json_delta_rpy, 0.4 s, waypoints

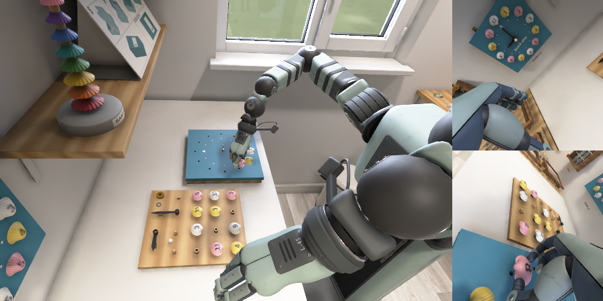R 411 -283 58, 0 0 -100, 64 77 0, 17, tips 14 18 91, 14 59 92, 5 37 57, -8 35 51. L 527 193 335, 0 0 -100, -100 0 0, 81, tips 13 10 103, 18 -89 104, 3 -89 105, -11 -90 102. Base. Camera 615 303 672, -19 -72 -67, -98 19 7

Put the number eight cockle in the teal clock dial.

{"right": {"position": {"x": 0.4, "y": 0.6, "z": -5.0}, "rotation": {"roll": -0.2, "pitch": -0.1, "yaw": -0.3}, "grip": 0.03, "thumb": {"thumb_x": -0.2, "thumb_y": 3.0, "thumb_z": -1.3}, "index": {"index_x": 0.4, "index_y": -5.0, "index_z": -1.6}, "middle": {"middle_x": 0.0, "middle_y": 0.0, "middle_z": 0.5}, "ring": {"ring_x": 0.0, "ring_y": 0.0, "ring_z": -0.1}}, "left": {"position": {"x": 0.1, "y": 0.9, "z": -0.3}, "rotation": {"roll": -0.1, "pitch": 0.0, "yaw": 0.0}}}
